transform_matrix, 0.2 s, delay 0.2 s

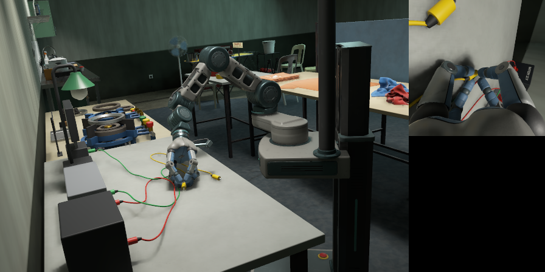R 403 330 25, -19 77 -61, 58 59 56, 17, tips 0 -20 156, 16 0 154, 0 15 154, -20 0 156. Base. Camera 61 1387 502, 23 -93 -29, -97 -21 -10
matrix: -0.793 0.579 -0.190 0.403 0.249 0.592 0.767 0.330 0.556 0.561 -0.613 0.025; gripper: 0.017; thumb: 0.000 -0.020 0.156; index: 0.016 0.000 0.154; middle: 0.000 0.015 0.154; ring: -0.020 0.000 0.156
base: 0.000 0.000 0.000

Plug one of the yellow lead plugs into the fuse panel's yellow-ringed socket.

matrix: -0.788 0.591 -0.171 0.410 0.275 0.586 0.762 0.331 0.551 0.553 -0.625 0.042; gripper: 0.011; thumb: 0.000 -0.018 0.155; index: 0.015 0.000 0.154; middle: 0.000 0.014 0.154; ring: -0.014 0.000 0.154
